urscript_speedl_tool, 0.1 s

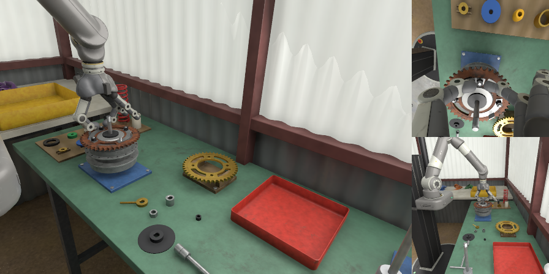R -320 363 793, 0 100 -1, 60 0 80, 13, tips 0 -20 158, 30 119 162, 0 17 160, -30 121 161. Base. Camera 1243, 2 44 90, 100 -5 0

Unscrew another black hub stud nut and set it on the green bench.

speedl(in_tool([-0.008, 0.003, 0.001, -0.07, -0.03, 2.09]), a=5)
rq_move(232)
set_thumb([0.000, 0.000, 0.000])
set_index([0.000, 0.000, 0.000])
set_middle([0.000, 0.000, 0.000])
set_ring([0.000, 0.000, 0.000])
set_base([0.000, 0.000, 0.00])
